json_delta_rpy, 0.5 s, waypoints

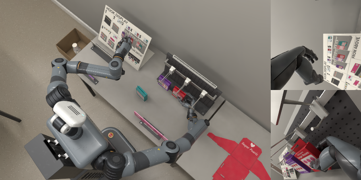R 662 -124 130, -11 99 -11, 99 11 2, 23, tips 16 24 124, 25 64 125, 6 64 124, -14 43 57. L 568 342 311, 27 82 -50, -94 11 -32, 54, tips 17 -12 124, 27 -82 125, 6 -82 125, -13 -40 67. Base. Camera 176 -340 1584, 19 29 -94, 76 -65 -5

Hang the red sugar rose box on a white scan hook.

{"right": {"position": {"x": -0.1, "y": 0.0, "z": -0.1}, "grip": 0.46, "thumb": {"thumb_x": -0.1, "thumb_y": -9.1, "thumb_z": 0.0}, "index": {"index_x": 1.2, "index_y": 12.5, "index_z": 0.1}, "middle": {"middle_x": 0.0, "middle_y": 12.2, "middle_z": 0.2}, "ring": {"ring_x": 0.0, "ring_y": -1.6, "ring_z": 5.6}}, "left": {"position": {"x": 0.1, "y": -0.3, "z": 0.2}, "thumb": {"thumb_x": 0.1, "thumb_y": 0.3, "thumb_z": 0.0}, "index": {"index_x": -0.5, "index_y": -0.2, "index_z": 0.0}, "middle": {"middle_x": 0.0, "middle_y": -0.1, "middle_z": 0.0}, "ring": {"ring_x": -0.2, "ring_y": -0.1, "ring_z": -1.2}}}
